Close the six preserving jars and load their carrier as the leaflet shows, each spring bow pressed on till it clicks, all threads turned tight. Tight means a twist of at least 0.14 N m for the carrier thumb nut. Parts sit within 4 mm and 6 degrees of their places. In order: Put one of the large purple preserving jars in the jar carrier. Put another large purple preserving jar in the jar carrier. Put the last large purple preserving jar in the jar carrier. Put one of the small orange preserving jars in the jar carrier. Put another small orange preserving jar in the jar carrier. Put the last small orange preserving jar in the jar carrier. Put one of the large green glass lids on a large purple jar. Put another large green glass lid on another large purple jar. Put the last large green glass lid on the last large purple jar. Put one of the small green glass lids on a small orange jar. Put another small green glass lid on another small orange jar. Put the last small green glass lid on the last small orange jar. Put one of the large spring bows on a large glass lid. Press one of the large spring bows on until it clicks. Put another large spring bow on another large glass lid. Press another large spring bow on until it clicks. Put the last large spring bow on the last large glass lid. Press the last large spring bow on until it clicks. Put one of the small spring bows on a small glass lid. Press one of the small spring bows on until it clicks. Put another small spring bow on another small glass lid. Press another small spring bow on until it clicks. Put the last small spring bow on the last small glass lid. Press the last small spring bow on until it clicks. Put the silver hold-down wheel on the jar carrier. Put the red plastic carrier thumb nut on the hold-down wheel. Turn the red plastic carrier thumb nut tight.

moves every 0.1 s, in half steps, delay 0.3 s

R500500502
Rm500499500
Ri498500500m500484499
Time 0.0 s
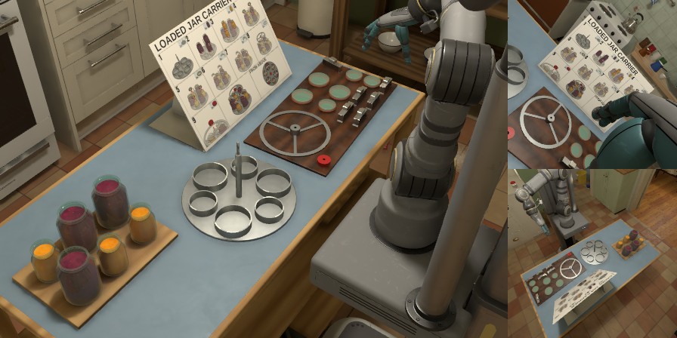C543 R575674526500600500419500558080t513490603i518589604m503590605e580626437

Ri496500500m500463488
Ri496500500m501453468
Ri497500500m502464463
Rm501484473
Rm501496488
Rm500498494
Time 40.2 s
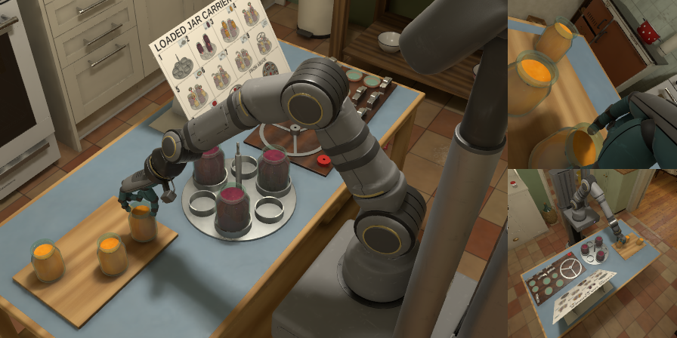C543 R445730465501600500402501521027t513512604i513566605m505537558e528636437

R611484581500502500500
R613496581m500500498
R610506577
R590520564
R560536543m500501499
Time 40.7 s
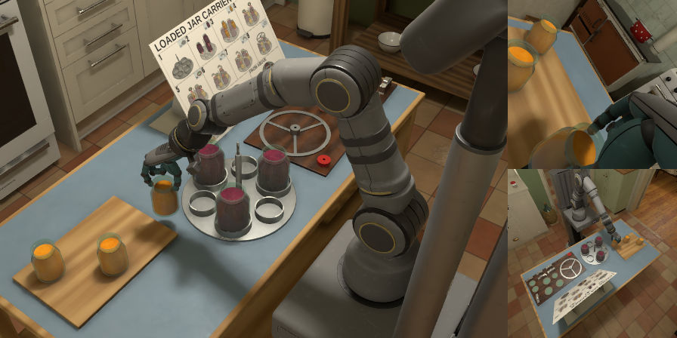C543 R459721475500600500402500522027t513512604i513566605m505537555e540630438

R533538523
R515528510
hold
hold
hold
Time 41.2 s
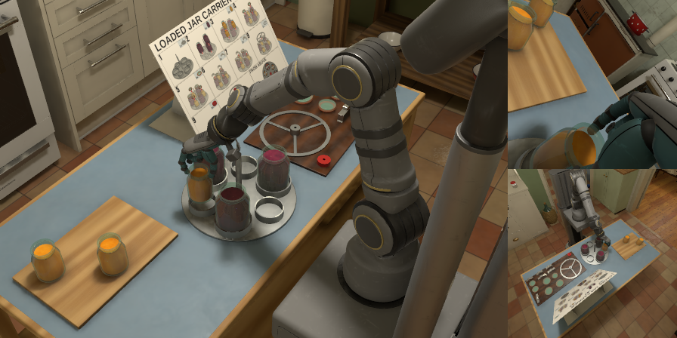C543 R475725487500600500403500522027t513512604i513566605m505537553e546629442

hold
R500502500498500502500
R498506502
R500516502
R500526502
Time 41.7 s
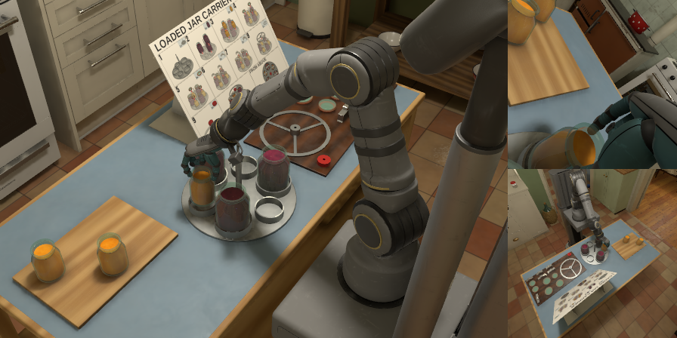C543 R476727487500600500403500522027t513512604i513566605m505538553e546630443

R500532500
R500532500498500500500
R500522500
hold
hold
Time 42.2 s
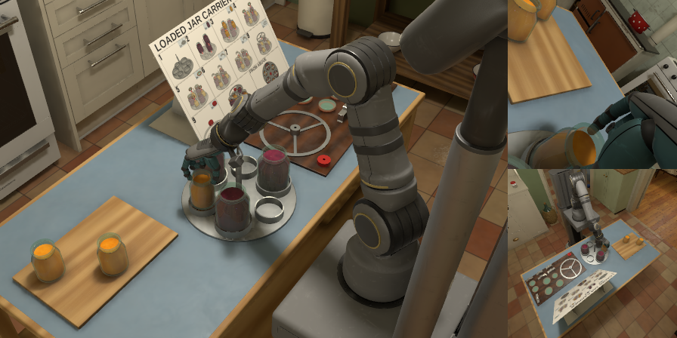C543 R476731487500600499403500522027t513512604i513566605m505538553e545631446

hold
hold
R500500500500498500500t501510499i500490499
Rt500499500i500499500
Ri500501500
R500498500500500500500t500499500i501501500
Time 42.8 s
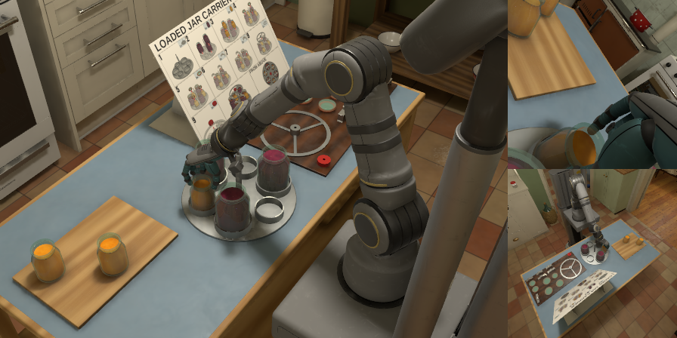C543 R476734487500600498403500522027t513512604i513566605m505538553e544632448

Rt500499500i500502500
R500494500t500497500i500502500
R498476498t500492500i500508500m500499504
R491456493m500500505
R464452467t500495500i500505500m500500505
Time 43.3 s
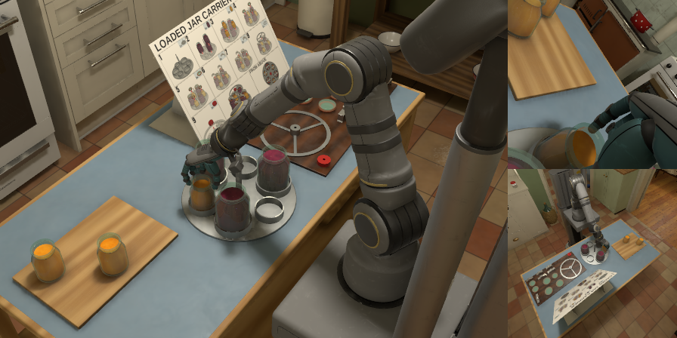C543 R476734487500600499402500522031t513510604i513569605m505538553e544632448

R438464438m500500505
R413480415m500500504
R401492403m500499504
R396496398502500500500
R396498396m500500501
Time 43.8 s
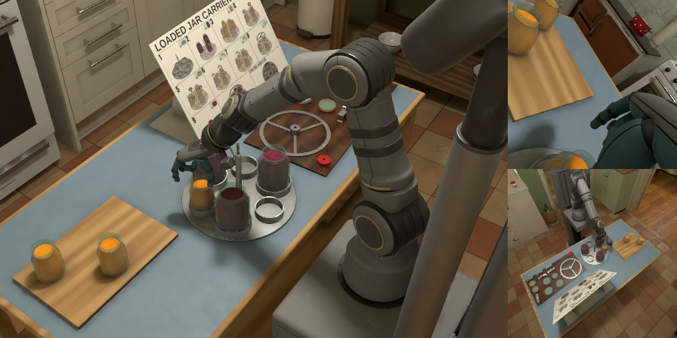C543 R470727481500600498402500522042t513502604i513576606m505537559e544630443

R396498396
R396498396
R400498398
R405498403
R421498420
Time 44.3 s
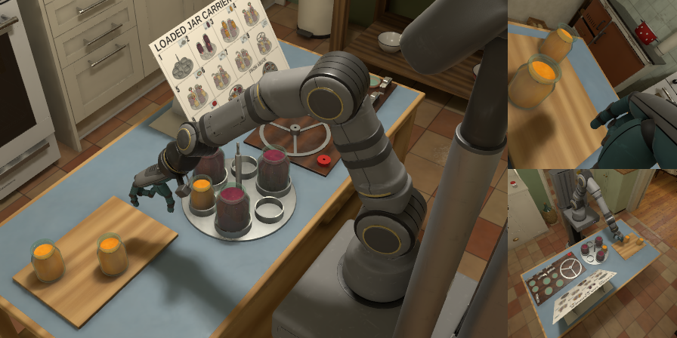C543 R450726462500600499402500522042t513502604i513576606m505537562e535631435

R439498436
R461498462
hold
hold
hold
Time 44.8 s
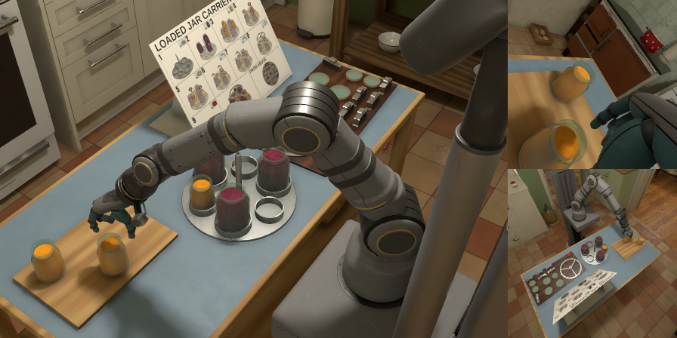C543 R434726445500600499402500522042t513502604i513576606m505537562e523636423

hold
R502514500
R502530502502502500500
R502540502
R502538502
R502526500500500500500
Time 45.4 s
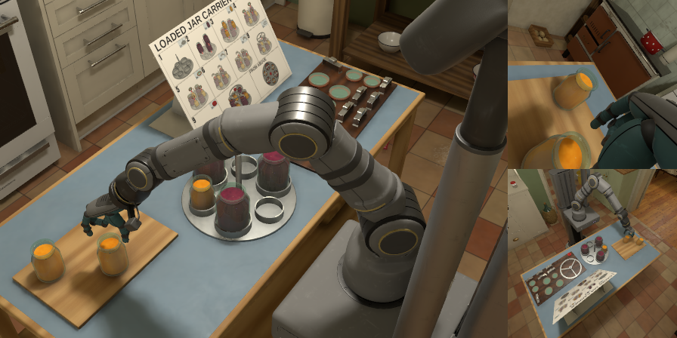C543 R432726443500600500402500522042t513502604i513576606m505537562e522638422

R502514502
hold
hold
hold
Rt500502500i500498500
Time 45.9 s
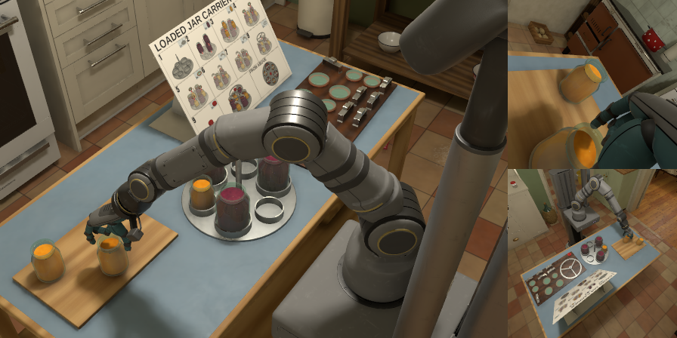C543 R432733443500600500403500523042t513502604i513576606m505537562e519640422

Rt500505500i500496500
hold
Rt500504500i500496500
Rt500504500i500496500
Ri500496500
Rt500503500i500496500
Rt500504500i500496500
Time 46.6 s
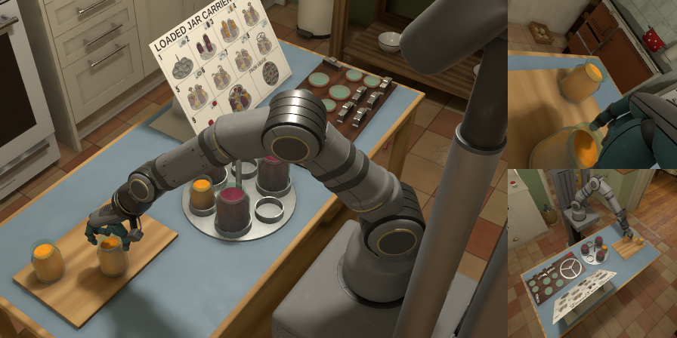C543 R432733443500600500403500522035t513507604i513572606m505537562e519640423

Rt500504500i500501500
Rt500499500i499500500
Rt500506499i500492499m500500499
Rt501514498i501484498m500500497
R500496500t501519497i502480497
R500482500m500500497
R500464500t501521496i502480496m500500497e513490484
R500432502
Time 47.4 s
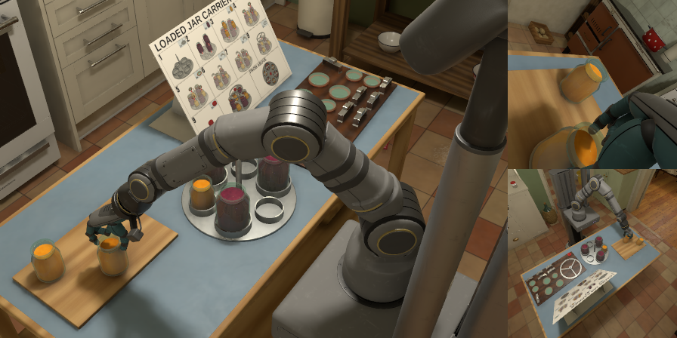C543 R432733443500600500403500522028t513511604i512567605m505537561e519640423

R502406502500498500500m500500497
R505378507500494500500
R516368516500490500500
R537378540500486500500m500500498
R559400565500484500500
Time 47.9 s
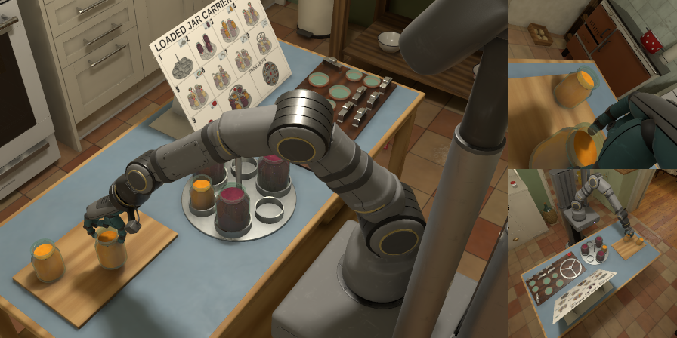C543 R432725443500600500402500522027t512512604i513566605m505537557e522638420

R580434589500482500500
R590462600500480500500m500501498
R598484607500480498500
R599494610500482498500
R599496611500484500500
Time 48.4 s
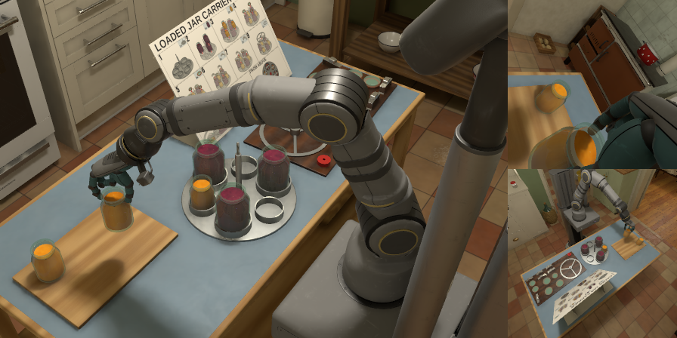C543 R439704451500600500401500514027t512512604i513566605m505537554e534630424

R599498610500488500500
R599498610
R601498610500500500500
R601498610500506500500
R601498610500510500500
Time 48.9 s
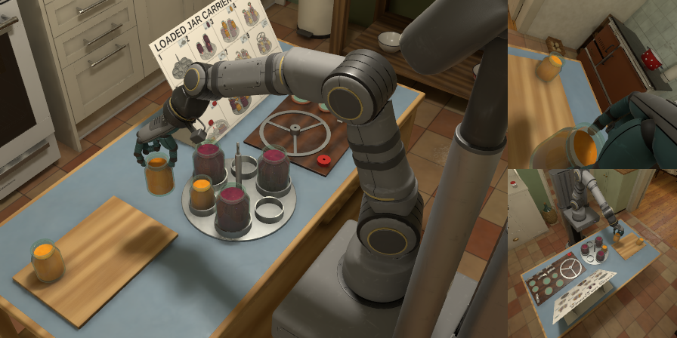C543 R458702472500600500400500502027t512512604i513566605m505538552e543627431

R599498610500514498500
R599500611500516498500e494508527
R599504610500518498500e489510531
R598514607500520500500
R589540596500520500500
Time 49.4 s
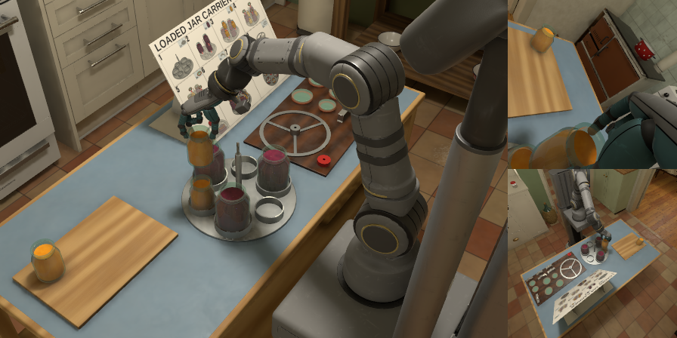C543 R476702491499600500400499504027t512512604i513566605m505538552e546627435

R573570579500518500500
R549598554500514500500
R526612528500510500500
R510606512
R504586503
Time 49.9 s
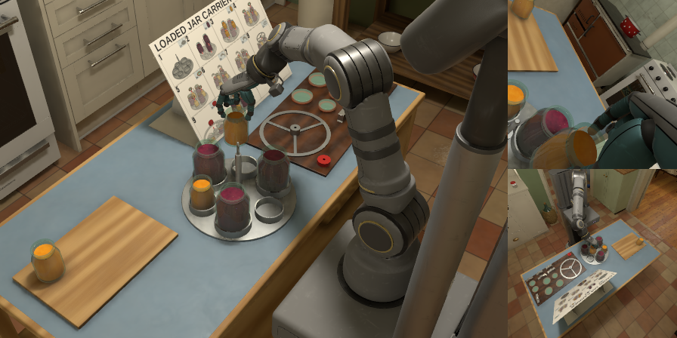C543 R496707514500600500402500517027t512512604i513566605m505538552e543630443

R502554500
hold
hold
hold
hold
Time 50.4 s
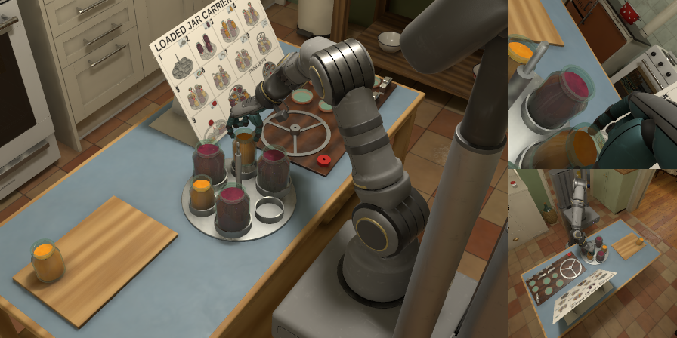C543 R499725517500600500402500522027t512512604i513566605m505538552e539636451

hold
hold
R498500500
R498506500
R498516500
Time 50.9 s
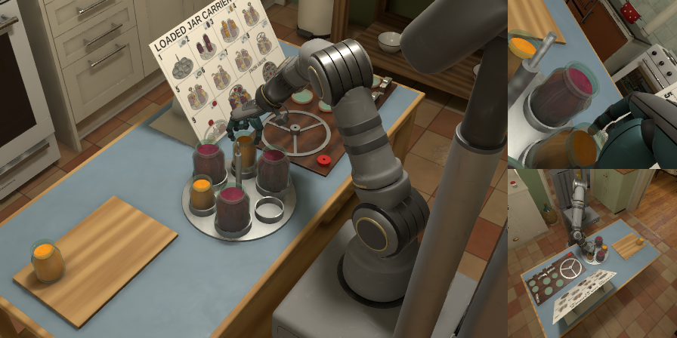C543 R499727517500600500402500522027t512512604i513566605m505538552e539636452

R498526500
R500532500
R500534500
R500524500
hold
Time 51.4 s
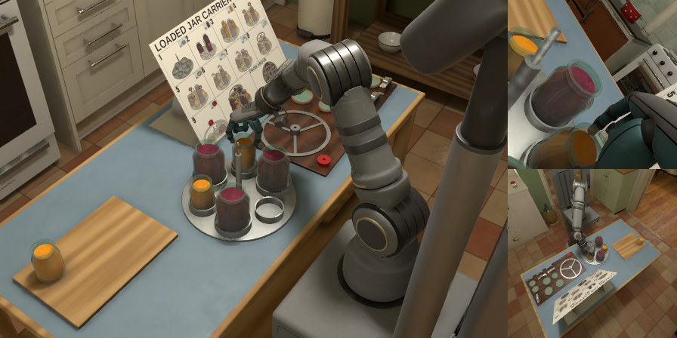C543 R499729517500600500402500522027t512512604i513566605m505538552e538637452

R500504500
hold
hold
Rt501510499i501490499
Rt500501500i500499500
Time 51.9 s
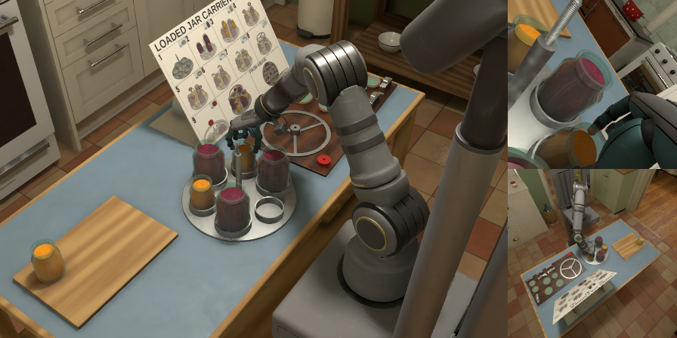C543 R499734517500600500402500522027t512512604i513566605m505538552e537638454

R498496500t500499500i500501500
Rt500499500i500501500
Rt500498500i500502500
R500494500t500498500i500503500
R498474500t500492500i500508500m500499504
R491448495498502500500t500493500m500498506
R474418482t500495500m500499507
R455398465i500501500m500500505
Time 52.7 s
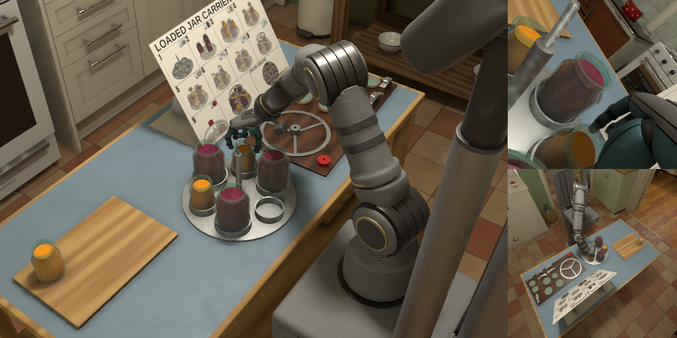C543 R498733517500600500402500522033t512508604i512570606m505538552e537638454

R431402445500502500500m500500504
R409418428m500500503
R393442418500504500500t500501500
R385458412
R382468408500504500500e487492454
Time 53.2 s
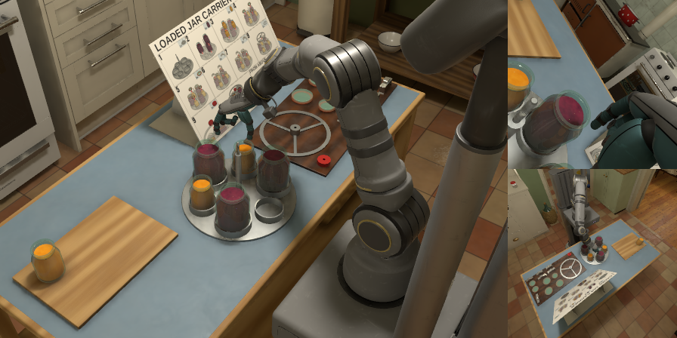C543 R491717511500600500403500523042t512502604i512576606m505536561e540633446

R380472408e480498457
R378478405500504500500e472502459
R378482407
R378488405500504502500
R378494405500504502500
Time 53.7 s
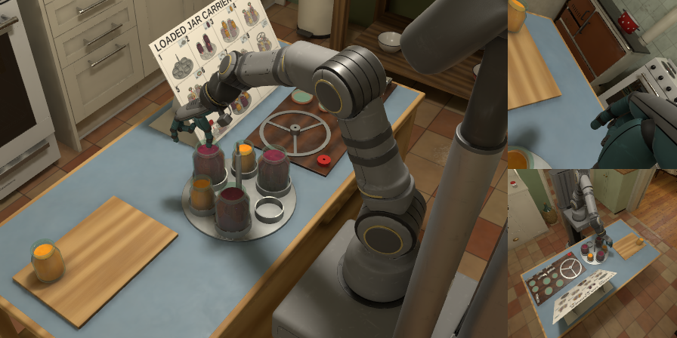C543 R469710494500600500403500525041t512502604i512576606m505536562e540629436

R380500406
R378506405500504500500
R380512406500504500500
R380518406
R380522406500504502500
